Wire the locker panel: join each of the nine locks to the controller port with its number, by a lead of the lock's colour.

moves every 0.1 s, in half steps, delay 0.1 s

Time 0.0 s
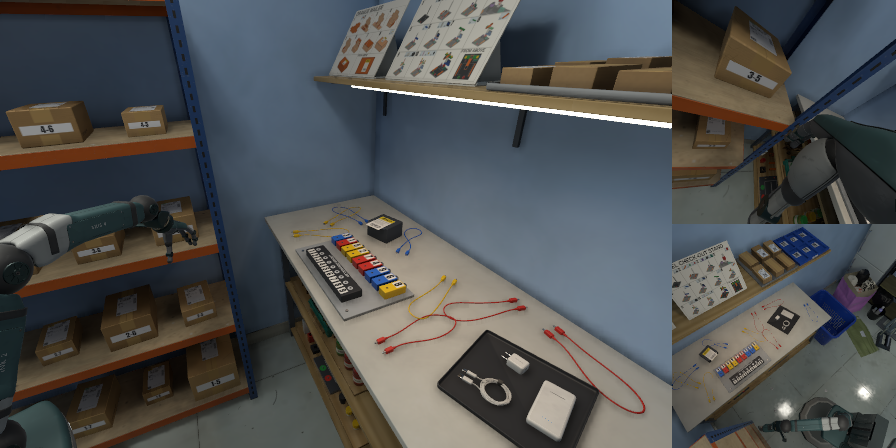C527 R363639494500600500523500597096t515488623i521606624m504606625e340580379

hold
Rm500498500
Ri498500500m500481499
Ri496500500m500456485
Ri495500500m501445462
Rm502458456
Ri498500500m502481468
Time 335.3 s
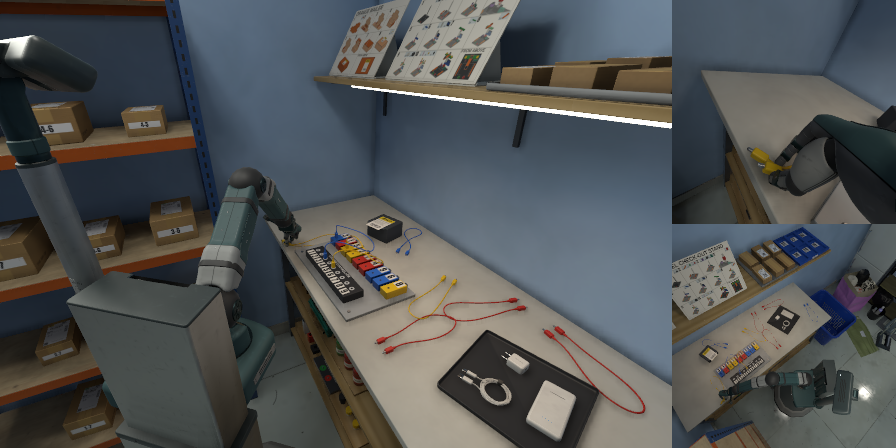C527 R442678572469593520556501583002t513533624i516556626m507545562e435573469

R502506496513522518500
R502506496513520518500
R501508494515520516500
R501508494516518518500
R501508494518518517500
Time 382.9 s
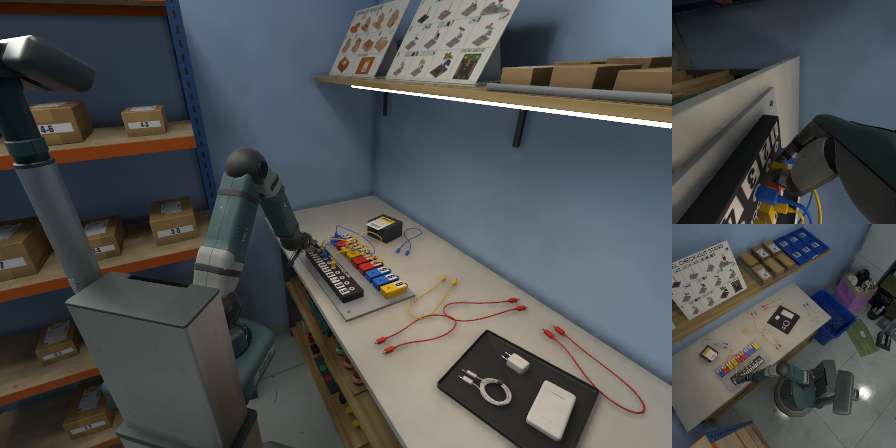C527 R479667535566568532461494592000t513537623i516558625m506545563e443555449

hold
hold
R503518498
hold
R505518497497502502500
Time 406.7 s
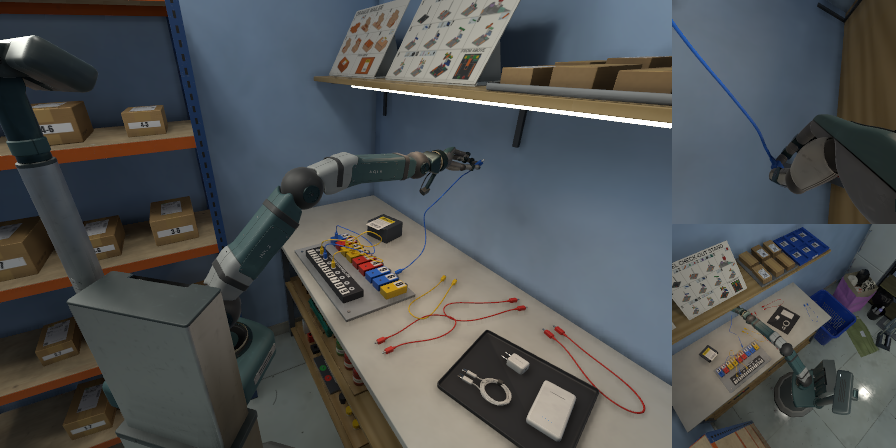C527 R606574505596526495513469594000t515537624i516559625m507545563e477563433

hold
hold
hold
hold
hold
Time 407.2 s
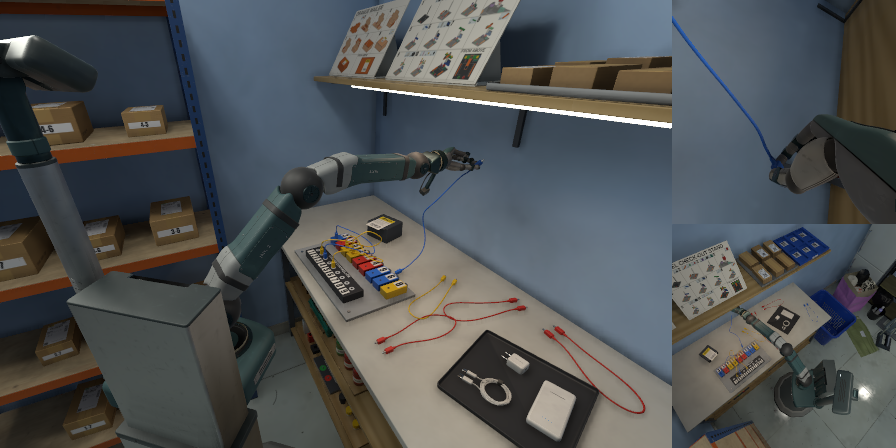C527 R606574505596526495513469594000t515537624i516559625m507545563e477563433

hold
hold
R499496503
R496490509500498500500
R493480516
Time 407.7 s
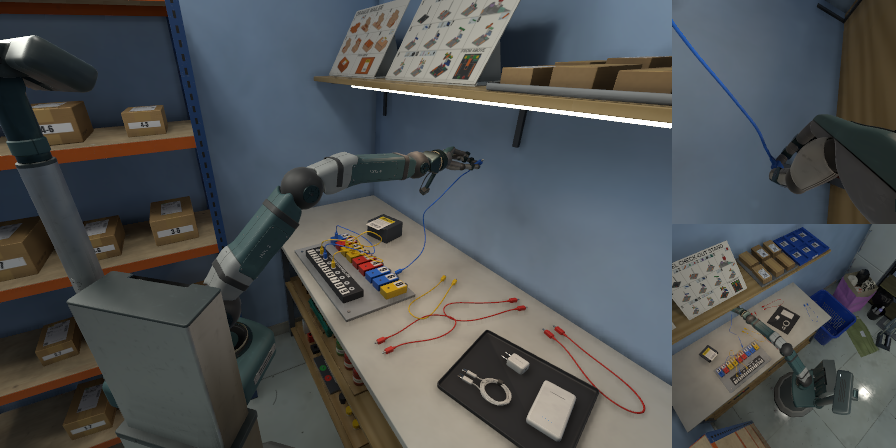C527 R606573506596526495513469594000t515537624i516559625m507545563e477563433

R491470523500496500500
R488458529500496500500
R486454535500494500500
R486458535
R489466528500496500500
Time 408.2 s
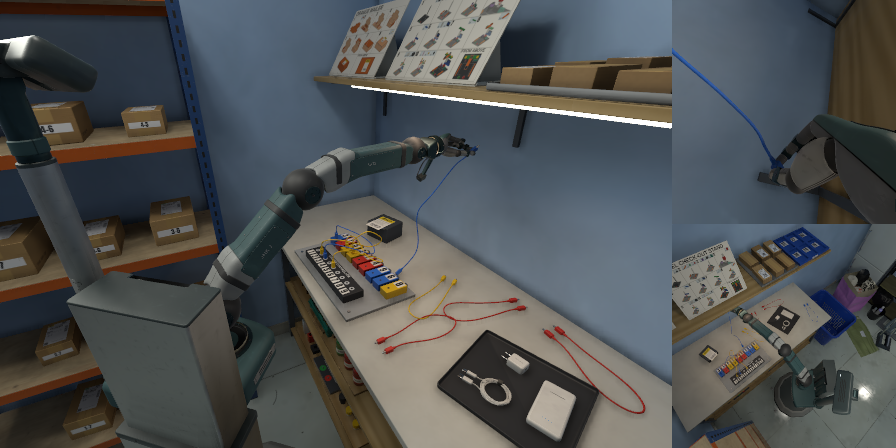C527 R603563513596526499509470595000t515537624i516559625m507545563e478565436

R493476519
R495486510500498500500
R497494507
hold
hold
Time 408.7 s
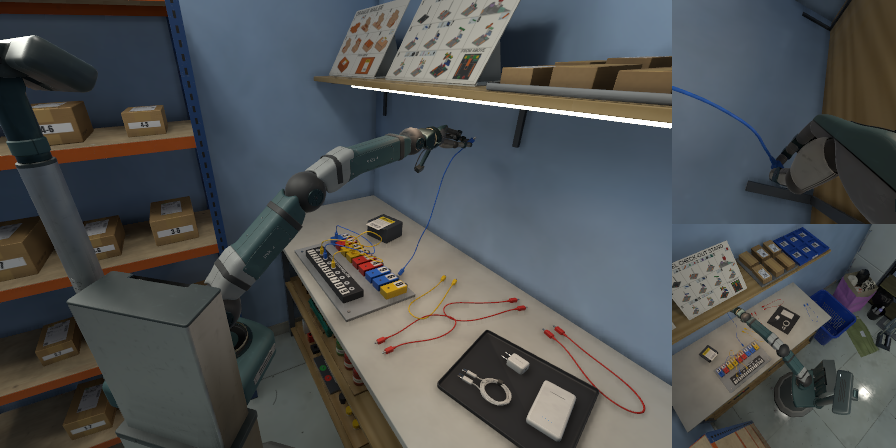C527 R601559517596526501508470595000t515537624i516559625m507545563e479567438

hold
hold
hold
hold
Rt504514495i503486494
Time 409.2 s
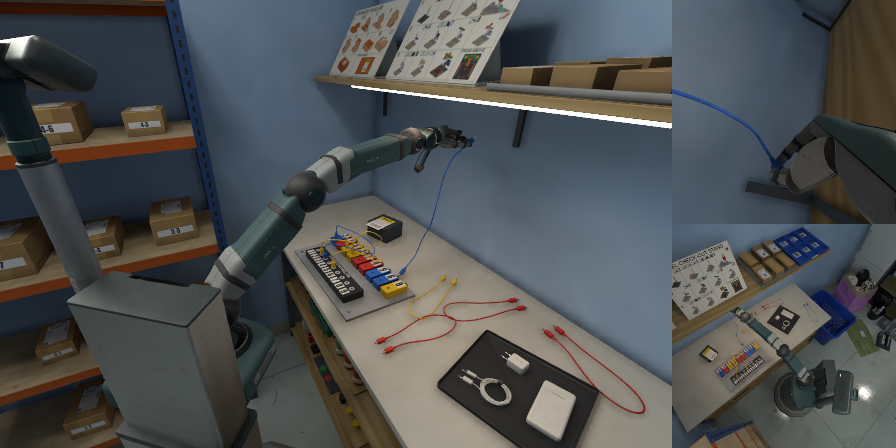C527 R601559517596526501508470595000t515537624i516559625m507545563e479567438

hold
hold
hold
hold
hold
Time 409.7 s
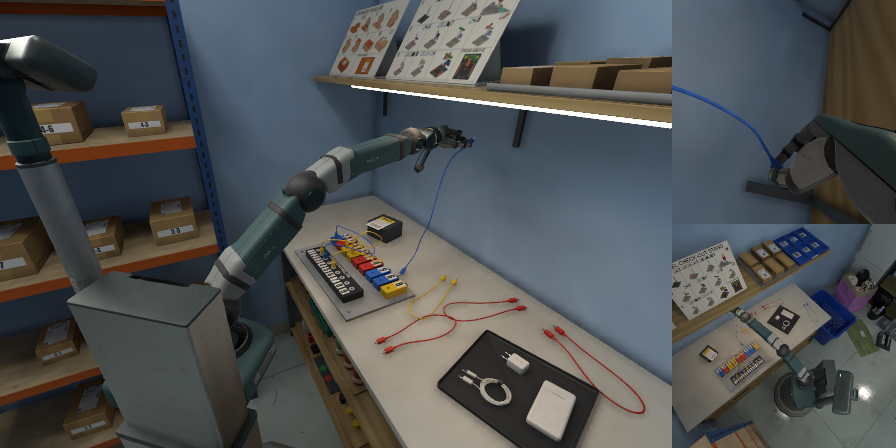C527 R601559517596526501508470595000t516536624i517559625m507545563e479567438

hold
hold
hold
hold
R500498500501500502500
R500498500504500502500
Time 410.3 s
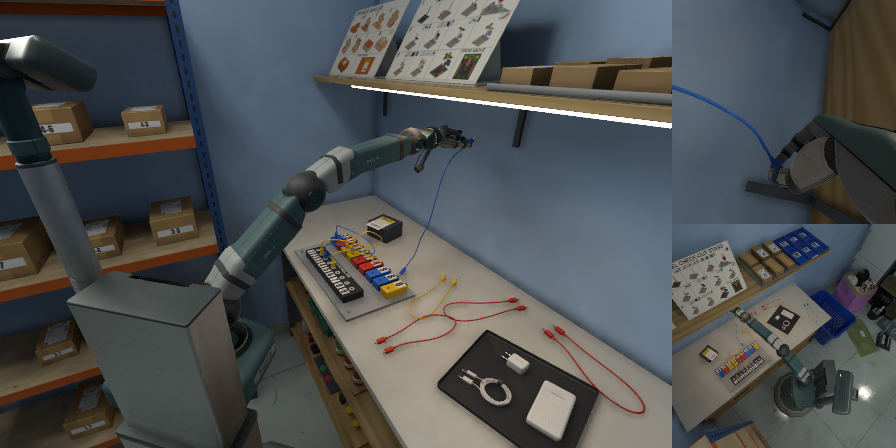C527 R601559517596526501508470595000t516536624i517559625m507545563e479567438

R502500499508500505500
R501500497509502506500
R501500497513502509500
R501498497516502511500
R503498498521502515500
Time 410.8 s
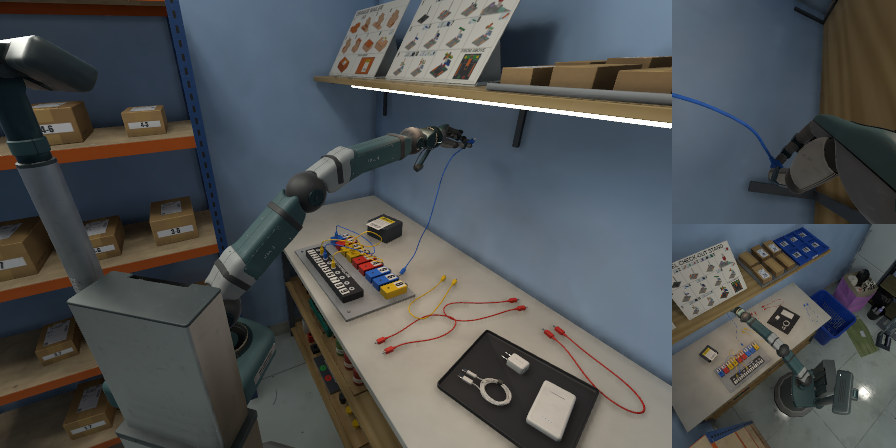C527 R601559517595531502510463592000t516536624i517559625m507545563e479568438

R502498496524502516500
R504498495527502516500
R504498495529502520500
R504500495529504520500
R506500494529504520500
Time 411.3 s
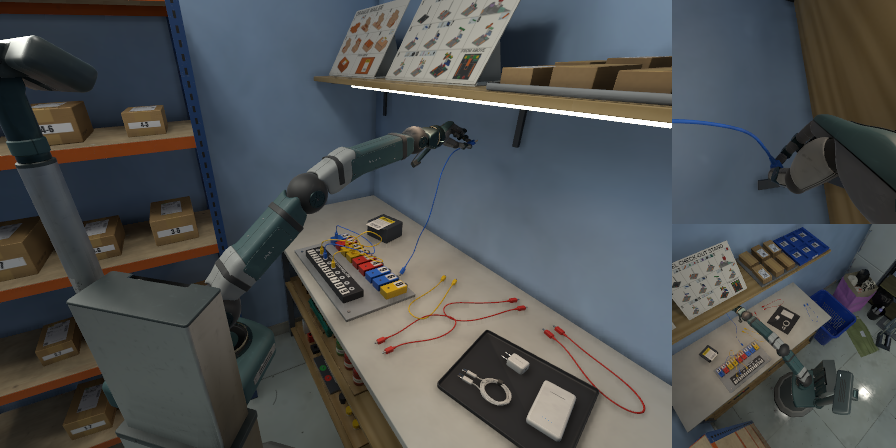C527 R602559516590543508518447583000t516536624i517559625m507545563e480568438

R505498492529504520500
R504500495529504520500
R504500495531502519500
R504500495530504517500
R505500492528504518500
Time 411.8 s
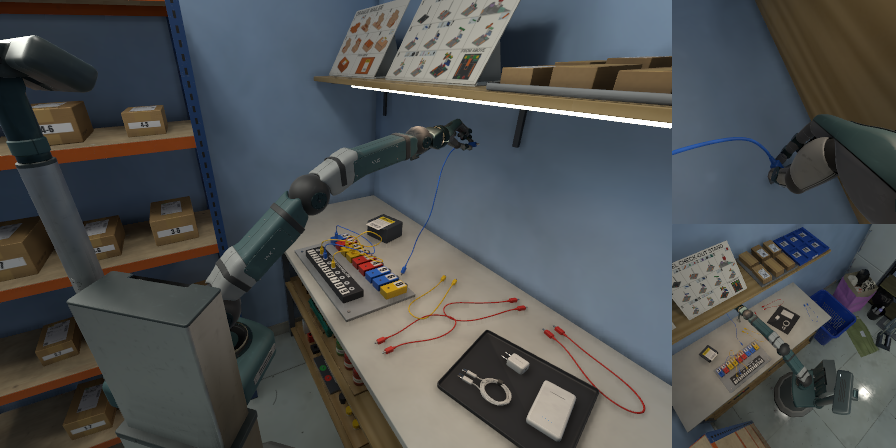C527 R603560515580556521533430563000t516536624i517559625m507545563e481569437

R505500492529504520500
R506500494531504519500
R504502495531504519500
R504502495530502517500
R503500493530502517500
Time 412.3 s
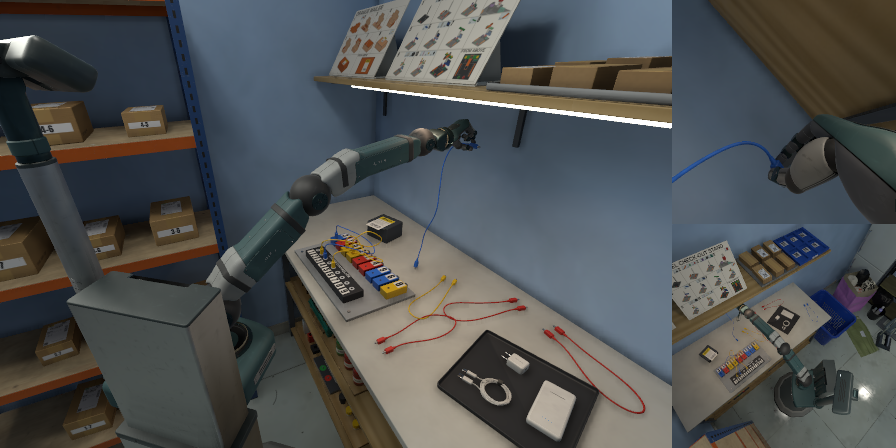C527 R604560514570562535548422540000t516536624i517559625m507545563e482569435

R505502492528502518500
R505502492524502516500
R504502495522502512500
R502500496519502512500t503515495i501487496
R502500496515502509500
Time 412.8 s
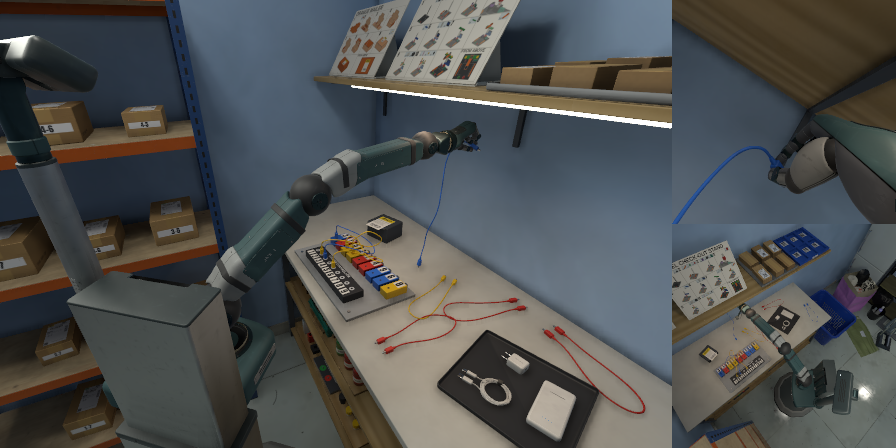C527 R605560513563561548560423521000t516536624i517559625m507545563e482568434

R502500496511502507500
R501500497508500505500
R500498500506500501500
R500498500503500501500
hold
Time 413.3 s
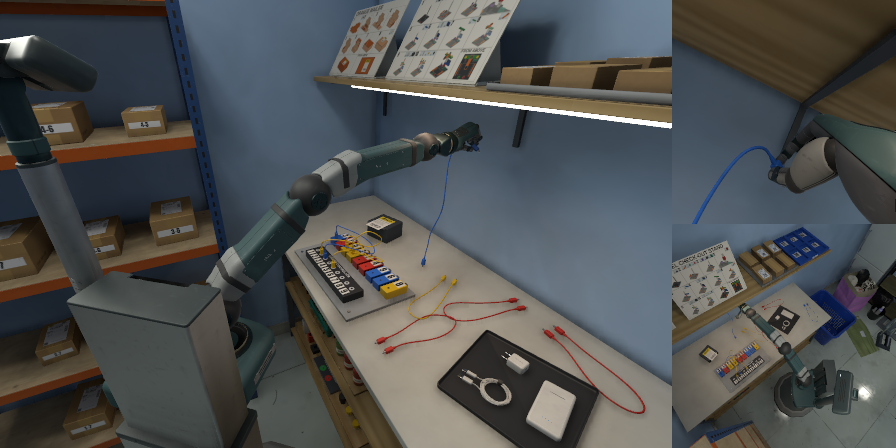C527 R605560513559559555565425511000t516537624i516559625m507545563e482568434

hold
hold
hold
R494502502
R487504506501498502500
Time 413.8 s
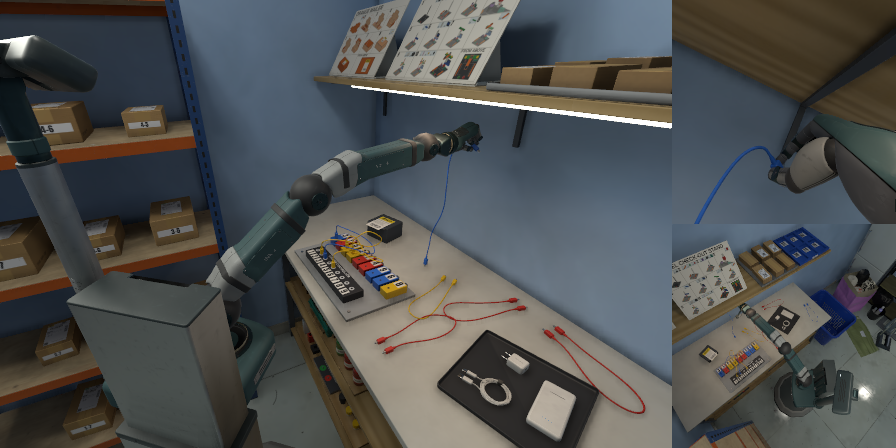C527 R605560513559559555565425511000t517537624i516559625m507545563e482568434

R474508512502498503500
R464514518502496506500
R451520524503494508500
R439526531504492510500
R428534536503492512500
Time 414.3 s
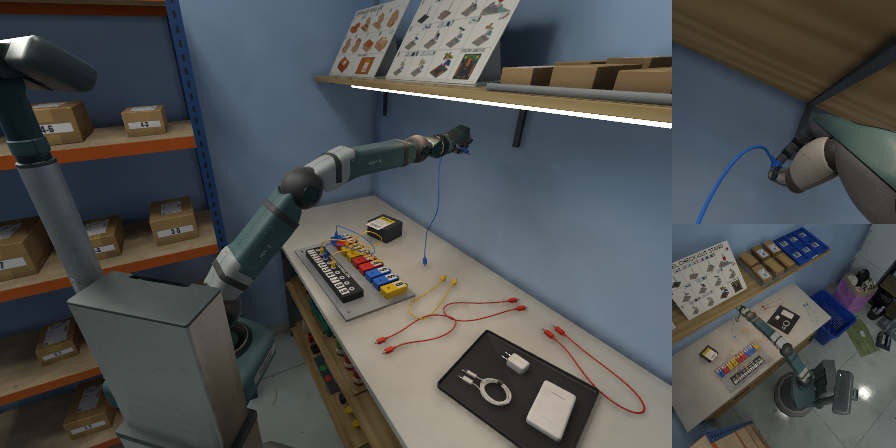C527 R597564517555560558568428512000t517537624i516560625m507545563e476562433

R420542538504490514500t501514495i502486495
R417550538504490514500
R417554538504490514500
R419560537502490515500
R420564534502490515500
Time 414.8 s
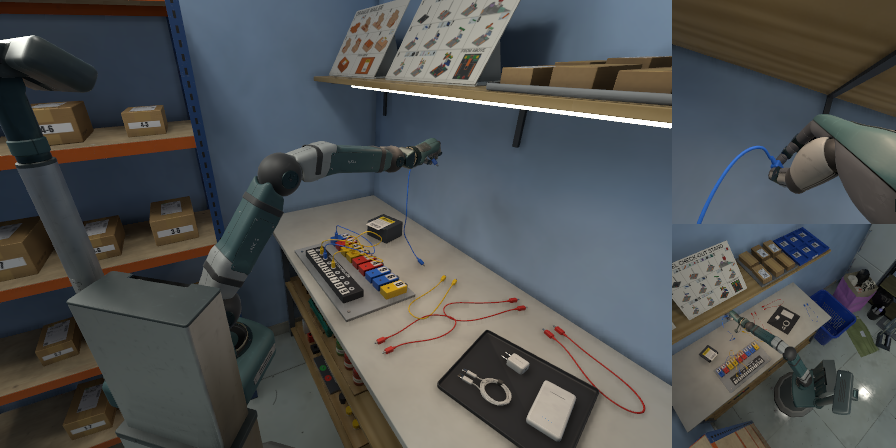C527 R578574525543563564574434515000t516537624i516560625m507545563e465553431

R421566528502490515500
R422568523502492515500
R421572514502492515500
R422572507502494515500
R424572496501494516500
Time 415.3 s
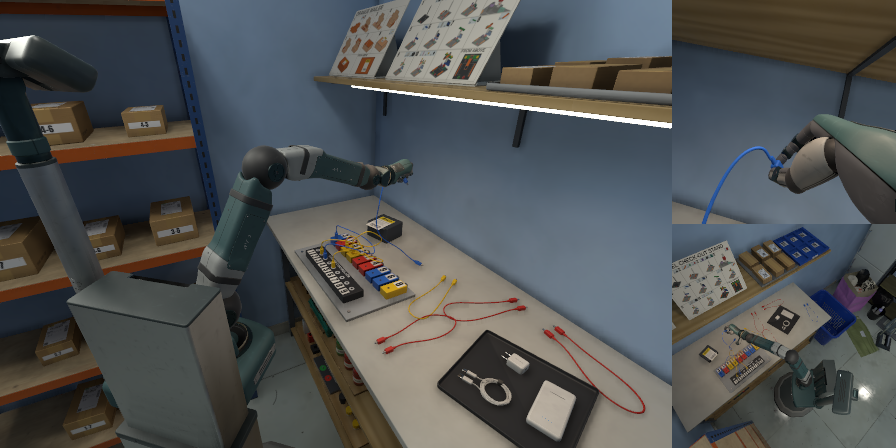C527 R554595533528566570581445520000t516537624i516560625m507545563e457549430

R423572487501496516500
R423572480502496515500
R425570474501496513500
R424568470501498516500
R424566465500498519500
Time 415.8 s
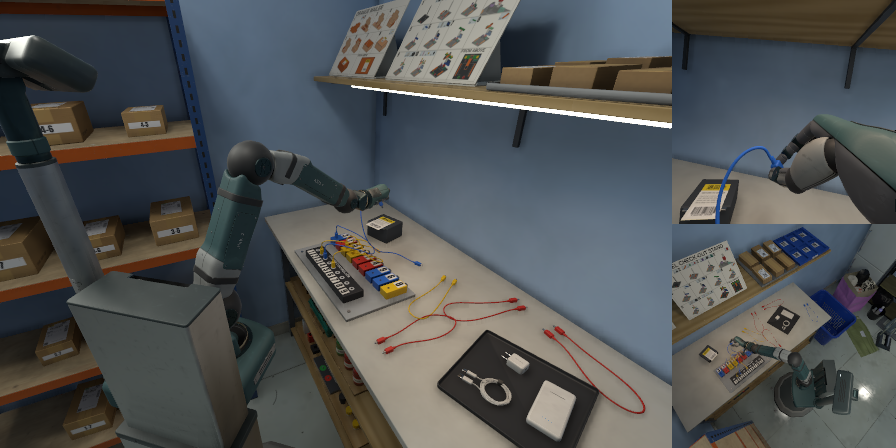C527 R533614528516568572587456522000t516537624i516560625m507545563e450546427

R422558459500500519500
R421550453499500522500
R420544449499502522500
R421542446501502523500
R427548452499502522500
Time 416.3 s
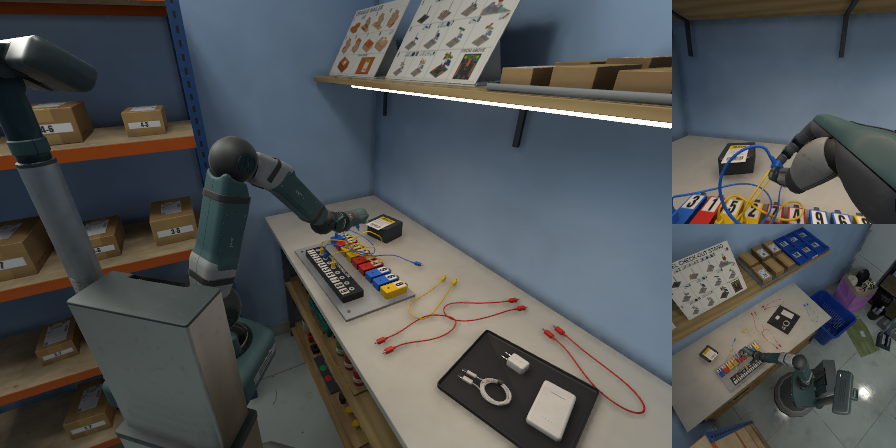C527 R511630516504569573594473521000t516537624i516560625m507545563e443542421

R438556458498502520500
R457564473498502515500
R473568484498500508500
R486568492499500506500
R492564495
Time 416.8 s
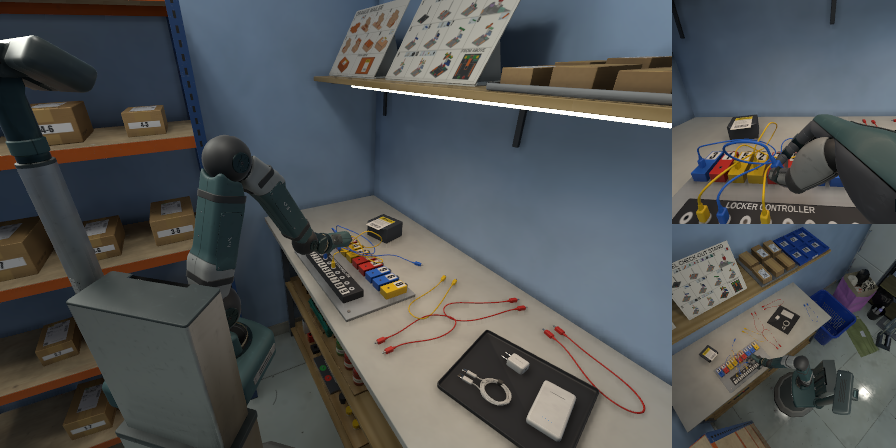C527 R497646506495569572597487519000t516537624i516560625m507545563e442542422

R495556496499500503500
R497546499
R500532500
R500520500501500502500
R499510498
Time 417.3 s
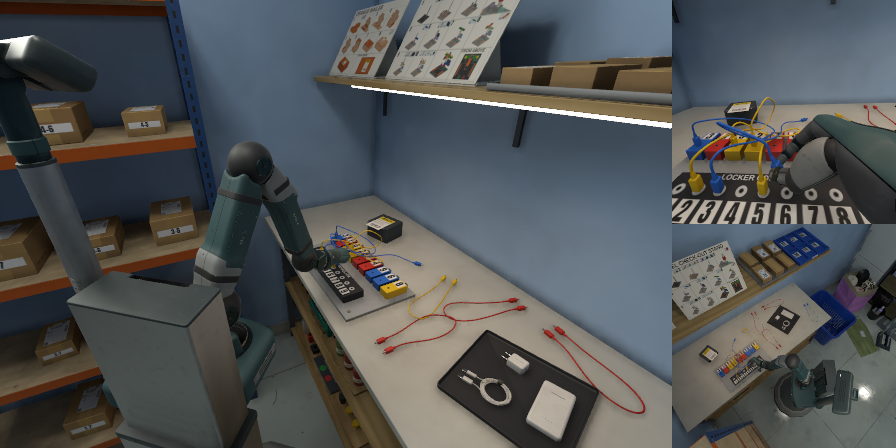C527 R495659505493569572598489519000t516537624i516560625m507545563e450548432

R499502498500500500500
hold
hold
R500504500t501514495i503485494
R500508500
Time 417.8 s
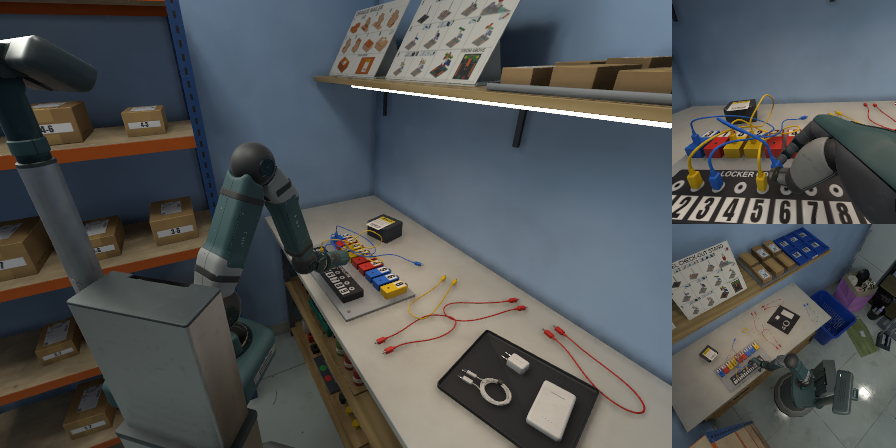C527 R495661505493569572598490519000t516537624i516560625m507545563e451548433

R500508500
R500508500
R500508500
R500508500
R501508497t502515494
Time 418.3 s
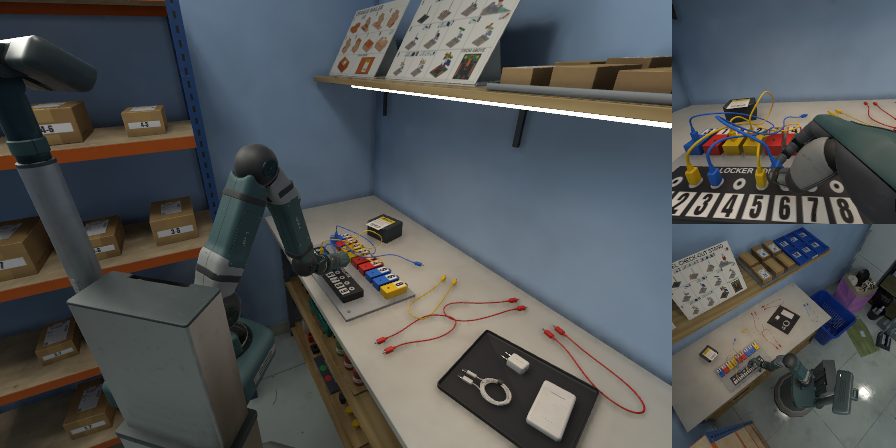C527 R495663505493569572598490519000t516537624i517559625m507545563e452550435

R501508497
R501508497
R501506497
R500504493499502503500
R502504492
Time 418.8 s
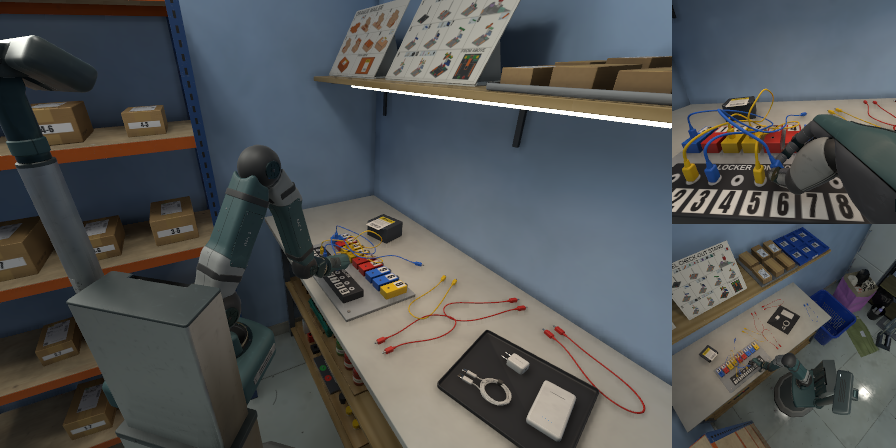C527 R495665504494569572598489518000t516537624i517559625m507545563e454551436

R502504492
R501504490498502501500
R501502490499502503500
R499502491499502503500
R502504492
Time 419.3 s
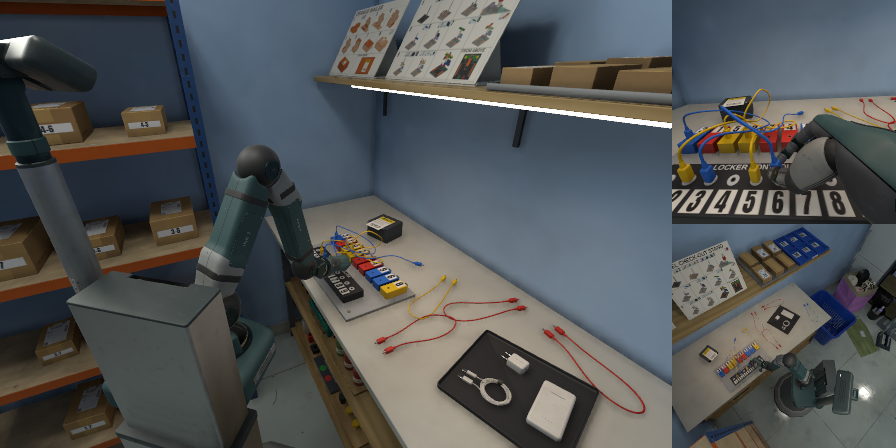C527 R496664502494569573598491516000t517537624i517559625m507545563e453550435

R504506491498502501500
R501506490t499515495
R497504492
R494502499
R495502503500498500500
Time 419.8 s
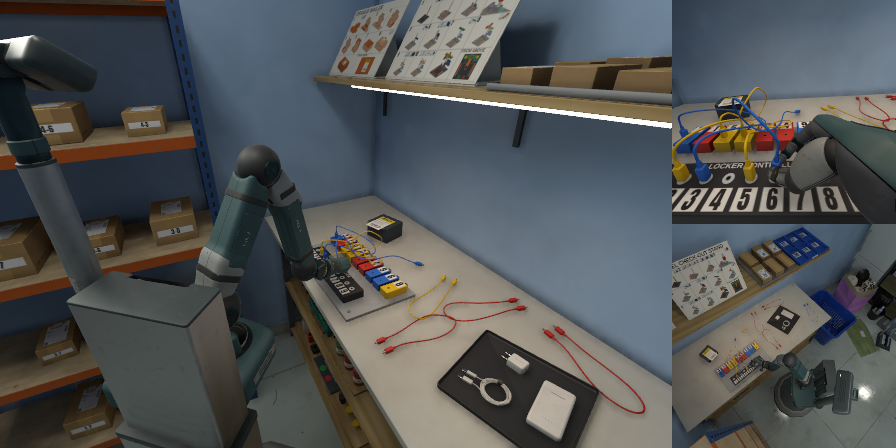C527 R496665500494569572599492515000t517537624i517559625m507545563e453550435

R499502506
R503504508
hold
hold
hold
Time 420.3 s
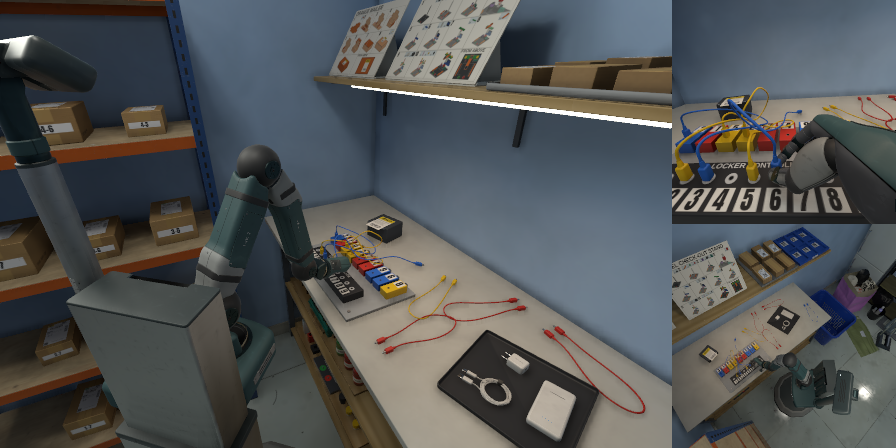C527 R496665502494569572598492516000t517537624i517559625m507545563e454550435

hold
hold
hold
hold
hold
hold
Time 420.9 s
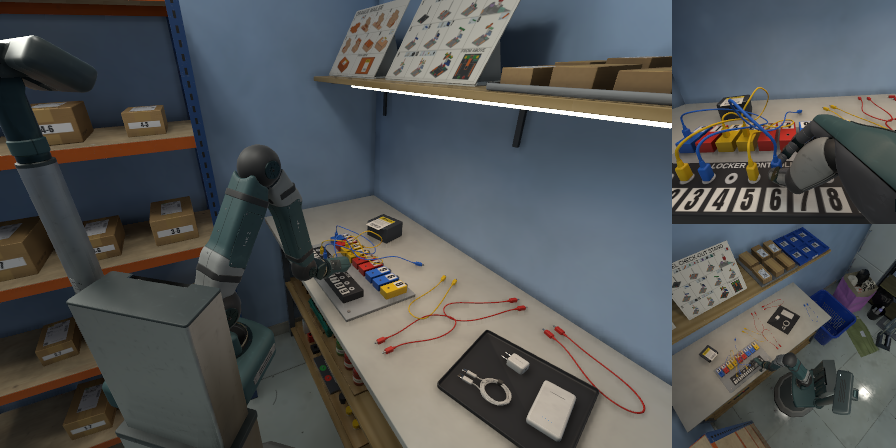C527 R496665502494569572598492516000t517537624i517559625m507545563e454550435

hold
hold
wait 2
Rt500519493i502482493
Rt501525489i504476489
Rt501526489i504475489
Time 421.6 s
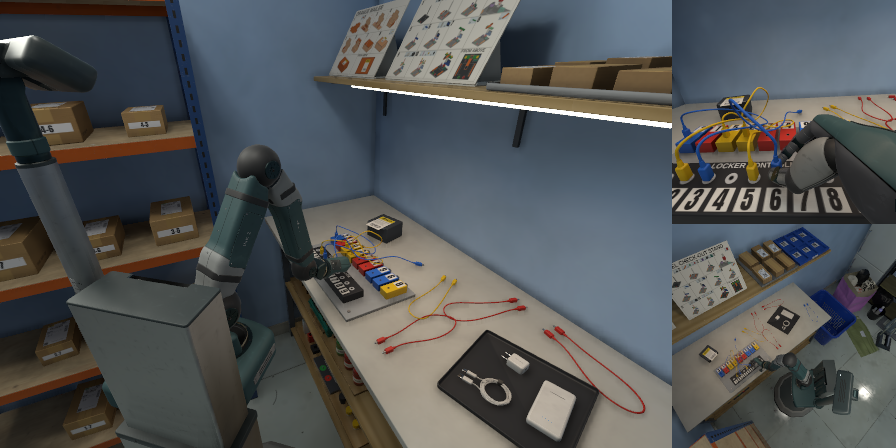C527 R496665502494569572598492516000t516537624i516559625m507545563e454550435

Rt501526488
R500506500
R500510500i504475488
R500512500i504474488
R501512502
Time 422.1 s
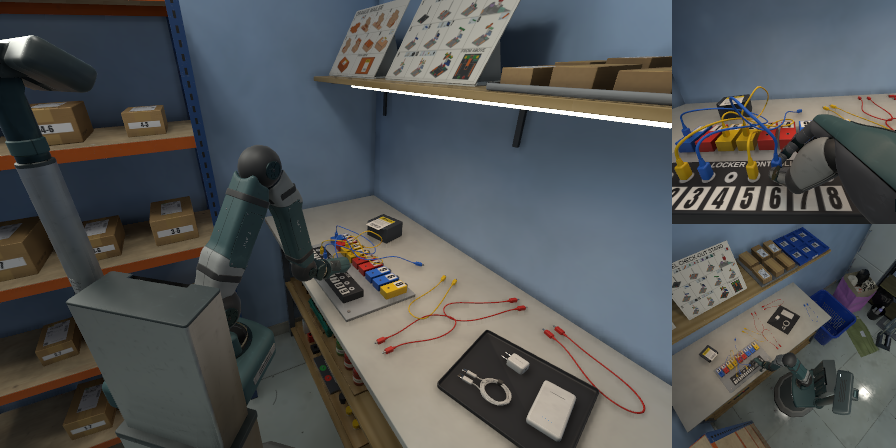C527 R495666502494569573598492516000t516538623i517559625m507545563e454551436

R498512501
R498514501
R500516500
R500514500
hold
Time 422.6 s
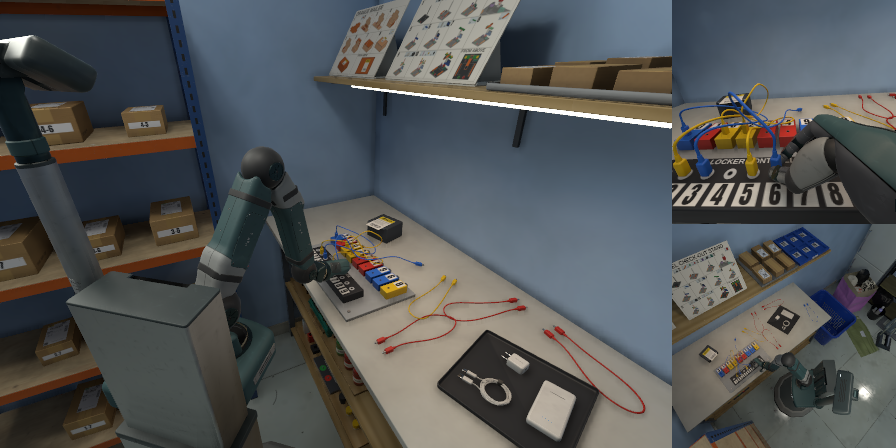C527 R495667502494568573598492516000t517538623i516559625m507545563e455552437

R498510501t499524490
hold
hold
hold
hold
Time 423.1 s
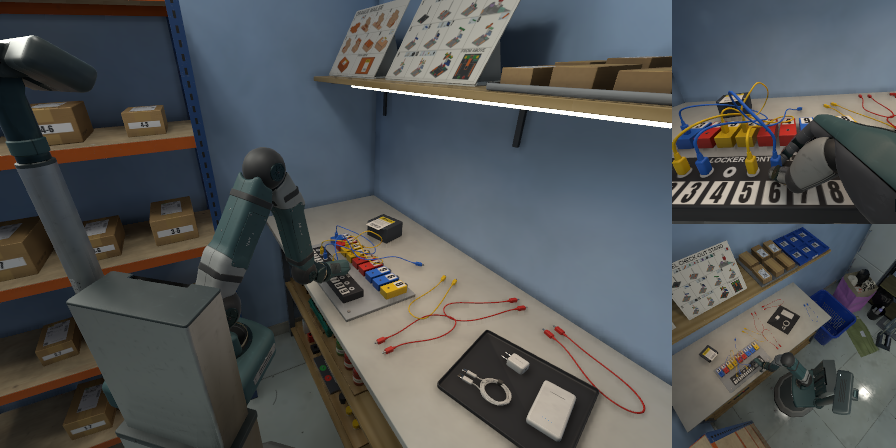C527 R495668502494568573598492516000t517538624i516559625m507545563e456552438

R500502500t499519492i503479491
R500500500t499506498i501493498
Rt500499500i500501500
R500500500t500497500i500503500
Rt500495500i500505500
R500498500t499491500i500506500m500498503
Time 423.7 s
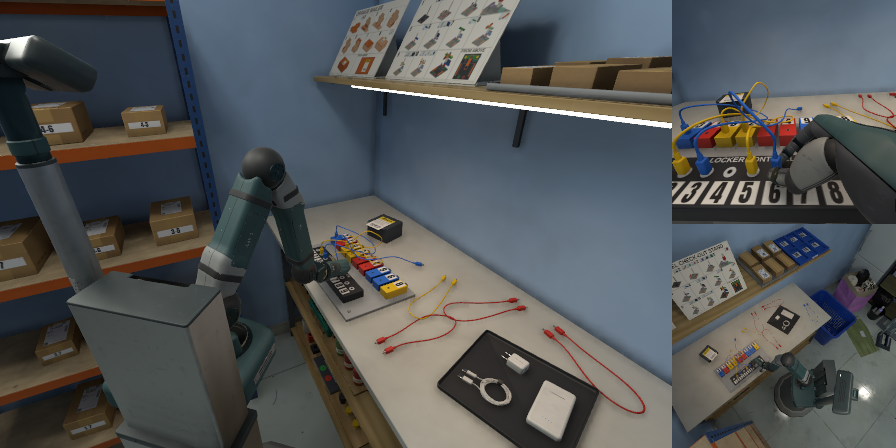C527 R495668502494569572598492516002t517536624i515562625m507545563e455552438

R500492496i500504500m500499507
R501482490500502500500t499495500i500501500m499499509
R501466483
R503452479500504500500m500500505
R502442480
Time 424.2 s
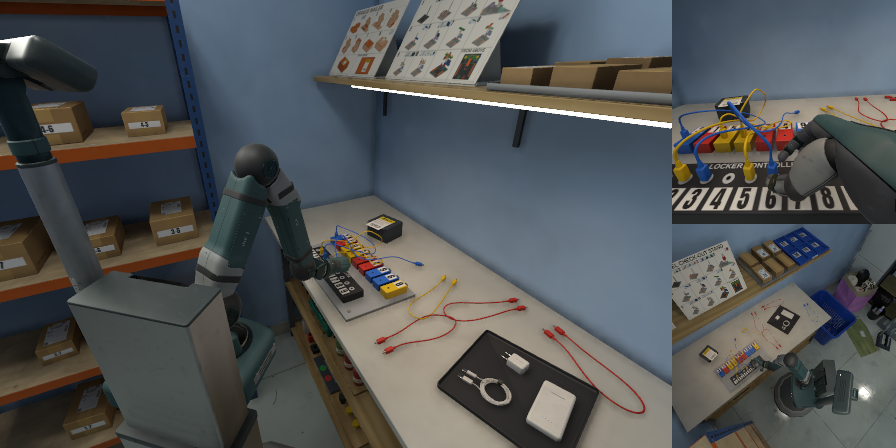C527 R495663499495569572599492515012t516528624i516567625m506543572e453549433

R500442486500502500500
R500454493
R501472497
R501488502
R501496502
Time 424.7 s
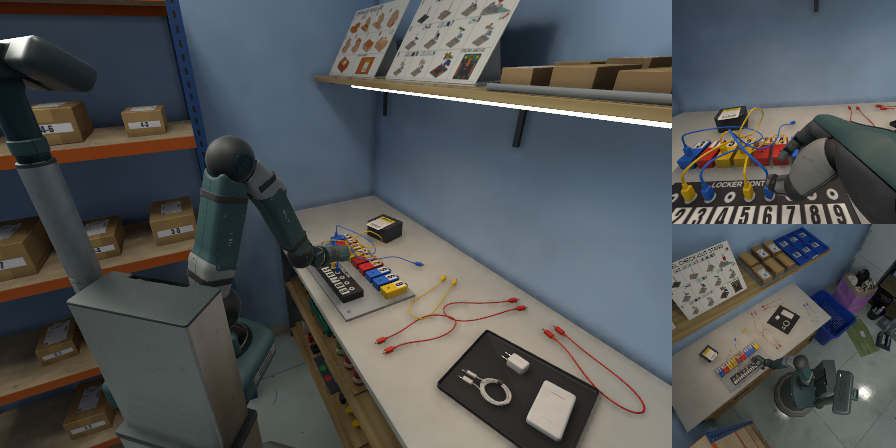C527 R496651496496569573599492513012t516528624i516566625m507543574e443542421

hold
hold
R506498501496498498500t499497500i499503500
R515496505494496494500
R526490512489494490500i500502500
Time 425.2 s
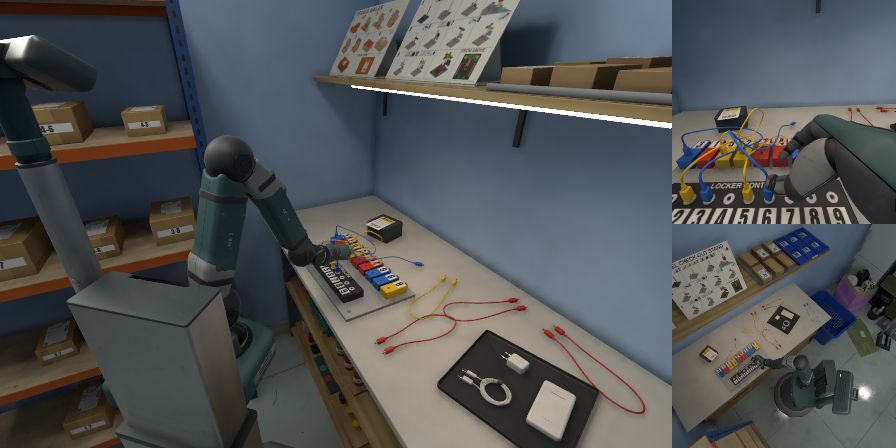C527 R497650497496570571599491514014t515526624i515568625m507543574e443542420

R539486518484492486500
R549482521479488482500
R555478524476486480500
R558476525474486478500
R560478524476484480500
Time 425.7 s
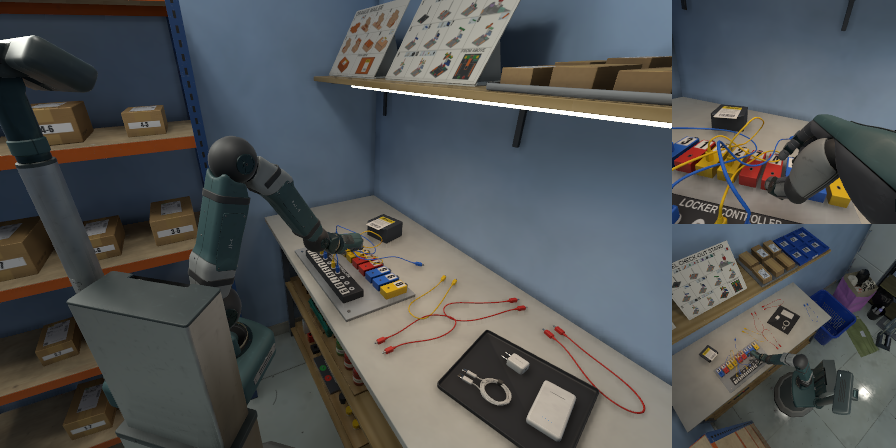C527 R509646502501582557594480527016t515525624i515569625m507543574e444542421

R560480524476484480500
R558482525476484480500
R555482524476482480500
R555484524476482480500
R558486525477482482500
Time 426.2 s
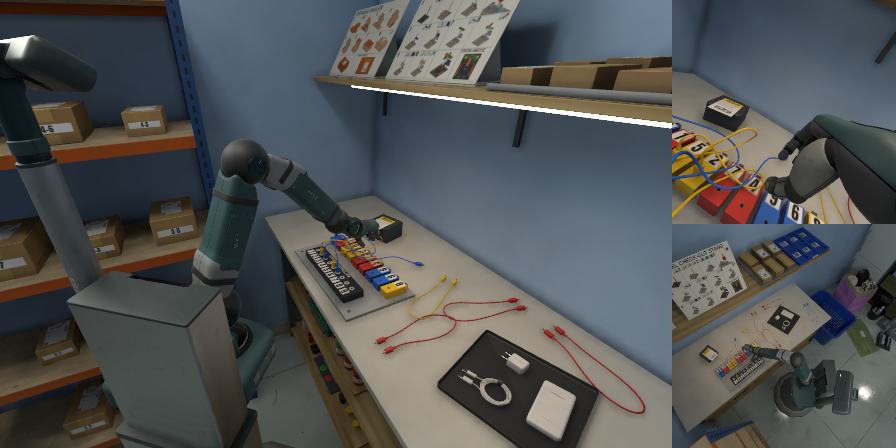C527 R523642508509592539585472545016t515525624i515569625m507543574e449545424

R557488523477482482500
R555490524477482482500
R555490524477480482500
R555492524477480482500
R555494524477480482500
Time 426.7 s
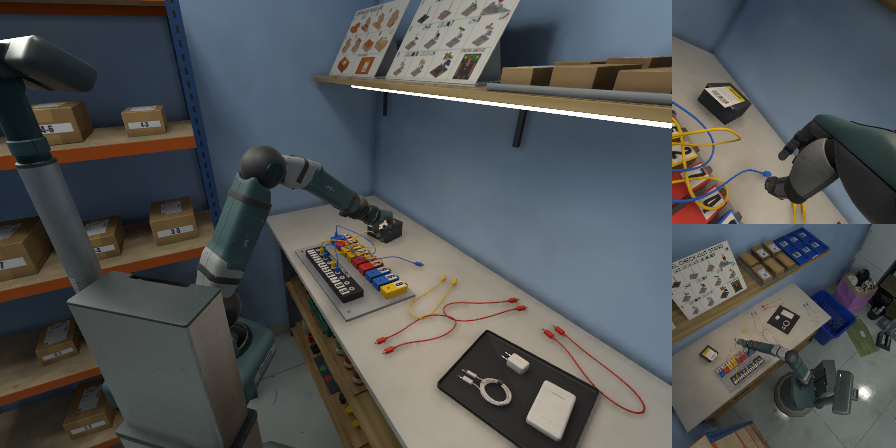C527 R539639514520596520570472566016t515525624i515569625m507543574e457549430

R555496524477480482500
R555498524478480483500
R555500524478480483500
R554502522478480483500
R553502524478478483500
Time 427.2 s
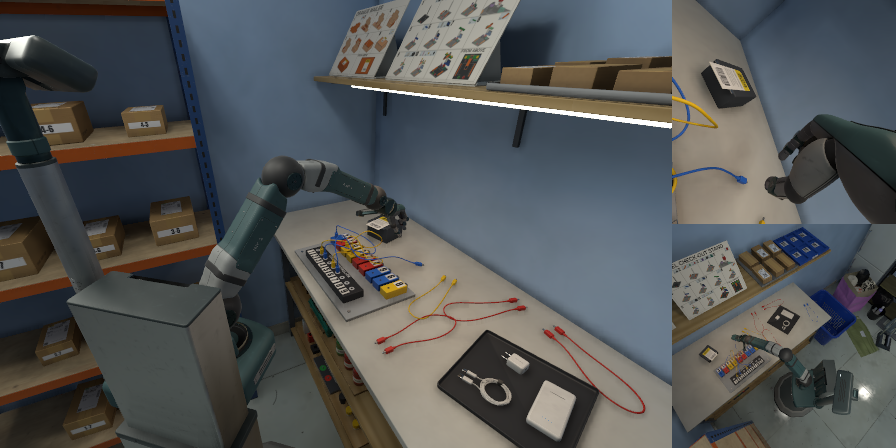C527 R555638520533594503551479583016t515525624i515569625m507543574e466558438

R551506525478478483500
R546520521479480485500
R541536517482480486500
R532554513484482486500
R523566509486486490500
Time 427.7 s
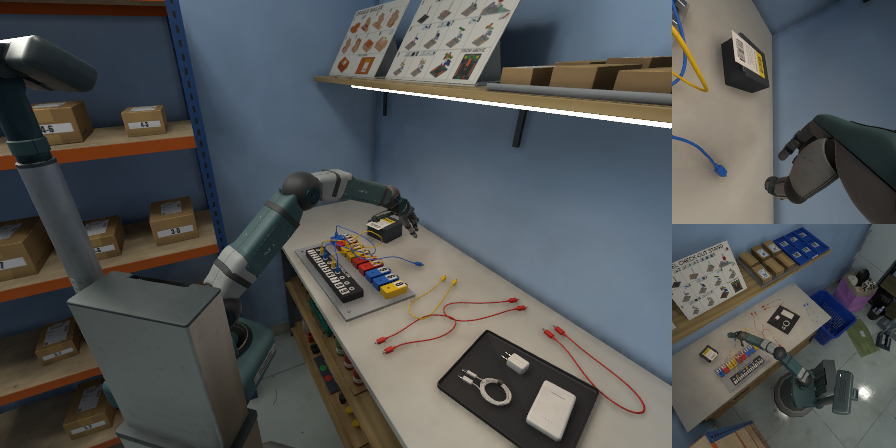C527 R570644526548587491530493595016t515525624i515569625m507543574e475569445

R513570506489488493500
R508568505491490494500
R507566503494492494500
R505562504494492494500
R504548502495494496500
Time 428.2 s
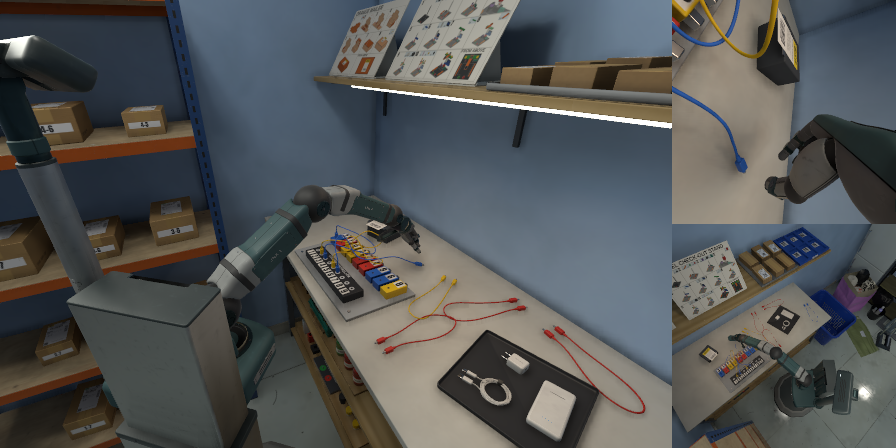C527 R573662527555583488520501598016t515525624i515569625m507543574e481580450

R503532501496496498500
R500514500
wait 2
R500500500
R500502500
R500508500501502502500
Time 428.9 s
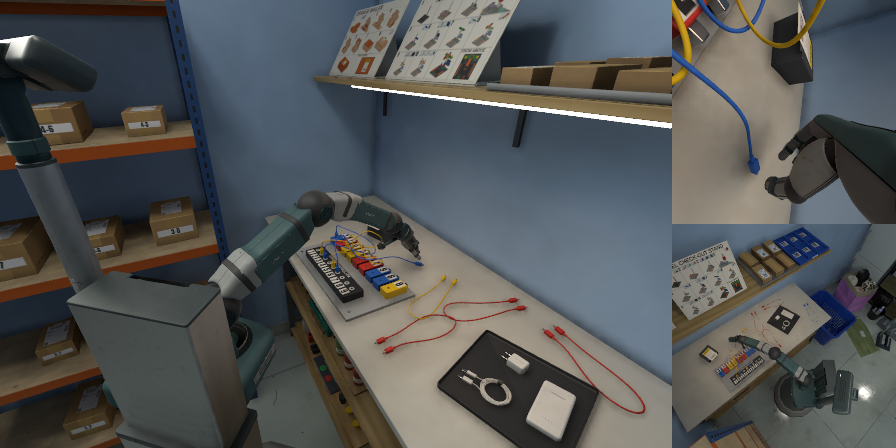C527 R574668527557582488517503598016t515525624i515569625m507543574e483584452

R500518500500504504500
R500532500500506507500
R502540499500506507500
R500536500
R500524500
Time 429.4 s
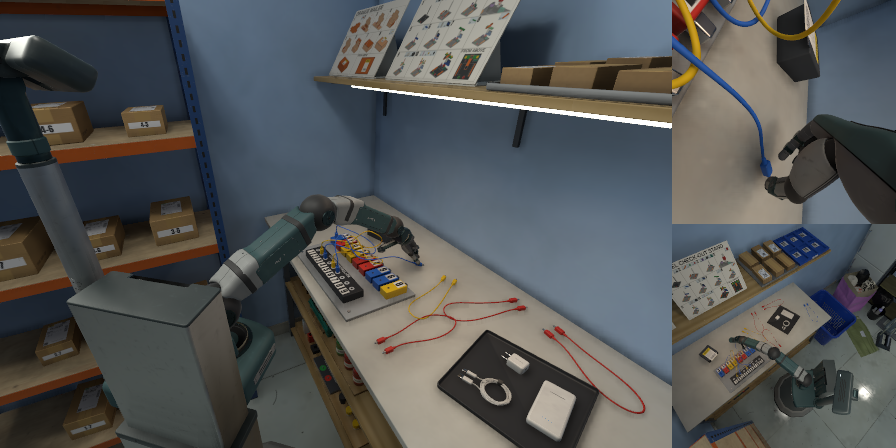C527 R574673527553584487520503598016t515525624i515569625m507543574e484589453

R500512500500500500500
hold
hold
hold
Rt500504500i500495500
hold
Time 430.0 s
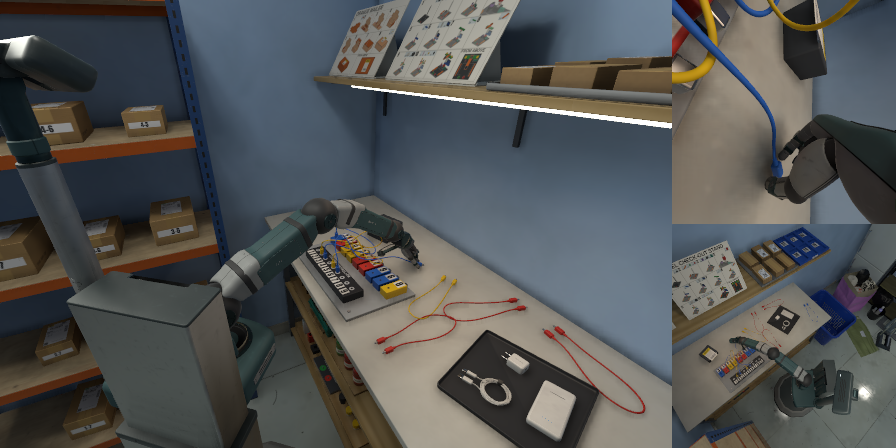C527 R574678527552584486521503598016t515525624i515569625m507543574e485591453

Ri500495500
Rt500503500i500495500
Rt500503500i500495500
Ri500495500
Rt500503500i501495500
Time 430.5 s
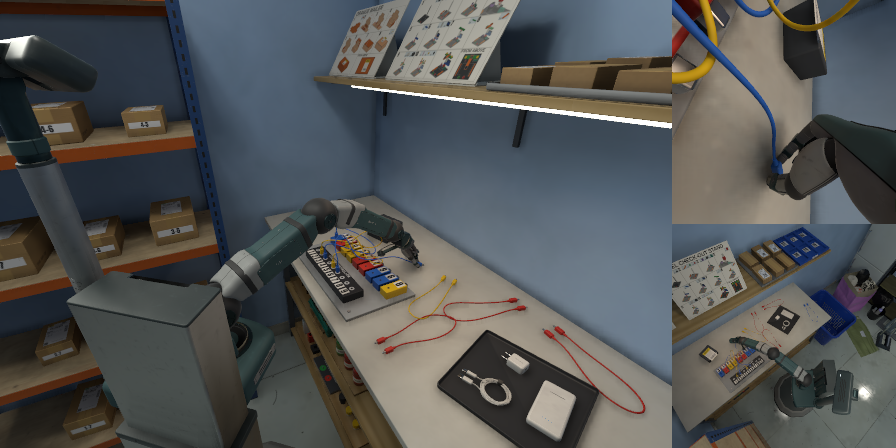C527 R574678527552584486521503598008t515530624i516561626m507543574e485591453

Rt500503500i501495500
Rt500503500i501494500
Rt500502500i500496499
Rt501508498i501491497m500500498
Rt501514495i502487494m500500497
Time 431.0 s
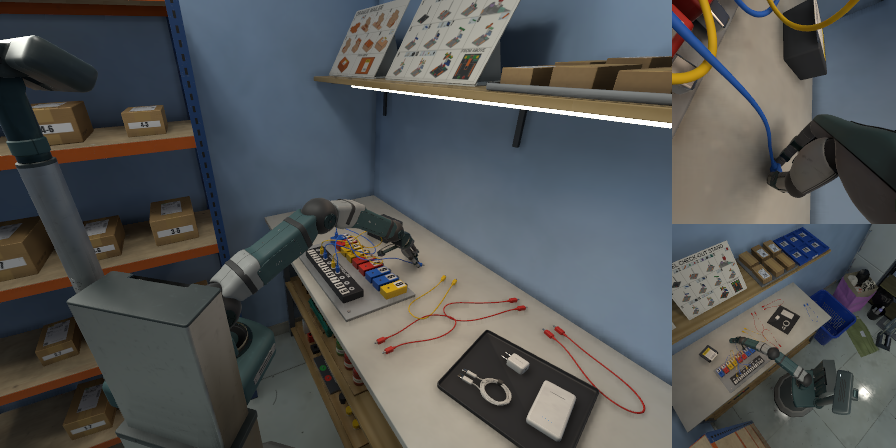C527 R574678527552584486521503598004t515531625i516556626m507543574e485591453

Rt502516495i503486494m500500497
Rt502517495i503484494m500500497
Rt501516495m500500497
Rm500500497
Rt501515495m500500497
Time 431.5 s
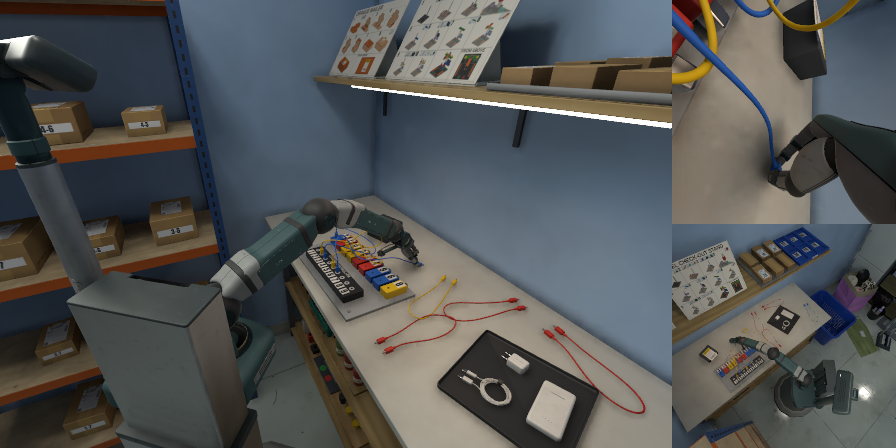C527 R574678527552584486521503598001t515533624i517556626m507543570e485591453

R500494500
R500484500t502515495m500500497
R500462500503504501500
R499438498505508504500m500500497
R498416494508514509500
